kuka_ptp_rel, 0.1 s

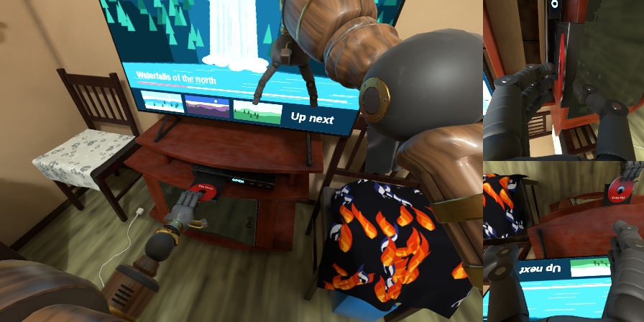R joints 113 -24 1 9 -112 -64, 671 43 942, 0 0 -100, 0 100 0, 126, tips 0 -75 145, 23 74 147, 0 74 147, -23 74 147. L joints -15 19 115 -3 -26 23, 581 323 544, 96 3 -28, -28 -1 -96, 26, tips 0 23 145, 23 -21 146, 0 -21 146, -23 -21 146. Torso joints 413. Camera 147 22 1147, 75 20 -63, 26 -97 0

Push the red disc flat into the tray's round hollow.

R: PTP_REL {A1 0.04, A2 0.00, A3 -0.06, A4 0.01, A5 0.03, A6 0.00}
L: PTP_REL {A1 1.63, A2 0.39, A3 0.78, A4 2.71, A5 -5.77, A6 -1.84}
L: GRIP(31.9)
